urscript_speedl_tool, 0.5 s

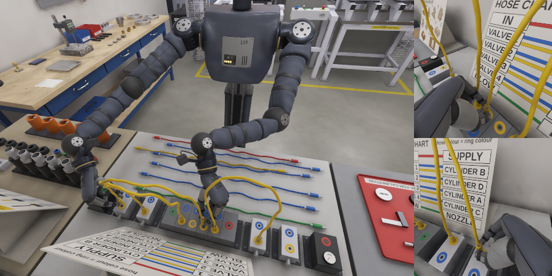R -319 584 323, 63 78 -4, -14 6 -99, 1, tips 14 35 124, 16 58 125, 7 45 62, -10 43 56, -22 42 50. L -33 583 257, -37 83 -42, -75 -1 66, 1, tips 13 -35 125, 17 -58 125, 7 -45 62, -10 -43 56, -22 -42 51. Base. Camera 674, -3 70 72, 100 4 0

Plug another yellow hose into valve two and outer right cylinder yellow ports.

speedl(in_tool([-0.005, 0.003, -0.004, 0.00, 0.00, 0.00]), a=5) # right
rq_move(255) # right
set_thumb([0.000, 0.000, 0.000]) # right
set_index([0.000, 0.000, 0.000]) # right
set_middle([0.000, 0.000, 0.000]) # right
set_ring([0.000, 0.000, 0.000]) # right
set_little([0.000, 0.000, 0.000]) # right
speedl(in_tool([0.005, -0.005, 0.010, 0.03, 0.00, -0.03]), a=5) # left
rq_move(255) # left
set_thumb([0.000, 0.000, 0.000]) # left
set_index([-0.001, -0.002, 0.002]) # left
set_middle([0.000, 0.000, 0.000]) # left
set_ring([0.000, 0.000, 0.000]) # left
set_little([0.000, 0.000, 0.000]) # left
set_base([0.000, 0.000, 0.000])
